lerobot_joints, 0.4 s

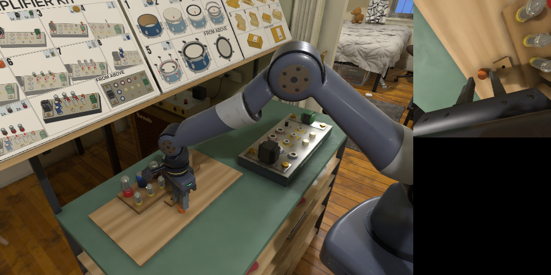R joints -40 61 61 0 59 125, 502 367 51, -1 0 -100, 100 8 -1, 35. Torso joints 542. Base. Camera -27 611 647, 71 -46 -54, -56 -83 -2
{"j1.pos": -39.5, "j2.pos": 61.3, "j3.pos": 60.6, "j4.pos": 0.3, "j5.pos": 58.6, "j6.pos": 124.6, "grip.pos": 32, "t1.pos": 541.6, "forward.pos": 0.0, "left.pos": 0.0, "turn_left.pos": 0.0}

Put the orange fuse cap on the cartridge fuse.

{"j1.pos": -39.6, "j2.pos": 63.8, "j3.pos": 60.4, "j4.pos": 0.3, "j5.pos": 56.3, "j6.pos": 124.6, "grip.pos": 32, "t1.pos": 541.7, "forward.pos": 0.1, "left.pos": 0.0, "turn_left.pos": 0.0}
